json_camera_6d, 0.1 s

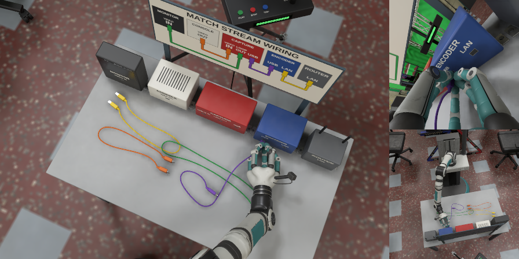R 237 62 1400, 12 -86 50, -39 42 82, 9, tips 0 -13 144, 10 -4 143, 5 9 143, -7 14 145, -12 -8 145. Base. Camera 1403, 0 -30 -95
{"arm": {"position": [0.237, 0.062, 1.400], "rotation": [0.911, 0.296, 0.288, -0.395, 0.419, 0.818], "gripper": 0.009, "thumb": [0.000, -0.013, 0.144], "index": [0.010, -0.004, 0.143], "middle": [0.005, 0.009, 0.143], "ring": [-0.007, 0.014, 0.145], "little": [-0.012, -0.008, 0.145]}, "base": [0.000, 0.000, 0.000]}

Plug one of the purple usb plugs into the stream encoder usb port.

{"arm": {"position": [0.237, 0.062, 1.400], "rotation": [0.911, 0.297, 0.287, -0.395, 0.420, 0.817], "gripper": 0.011, "thumb": [0.000, -0.014, 0.145], "index": [0.012, -0.004, 0.144], "middle": [0.005, 0.011, 0.144], "ring": [-0.008, 0.011, 0.145], "little": [-0.012, -0.004, 0.145]}, "base": [0.000, 0.000, 0.000]}
